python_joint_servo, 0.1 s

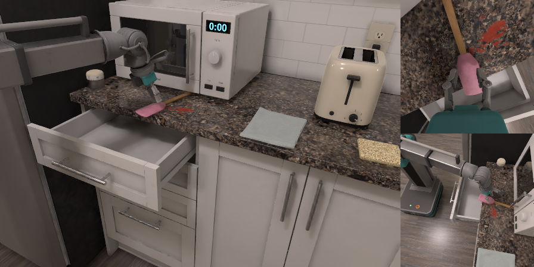R joints -76 169 164 0 -68 12, 273 859 956, 10 37 -93, 90 -44 -8, 34. Torso joints 637. Camera 785 131 1318, -38 79 -49, 89 45 3
arm.servo_j([-1.318, 0.169, 0.164, -0.007, -1.181, 0.218])
arm.gripper.move(0.034)
torso.move(0.637)

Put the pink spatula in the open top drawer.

arm.servo_j([-1.315, 0.184, 0.179, 0.010, -1.144, 0.062])
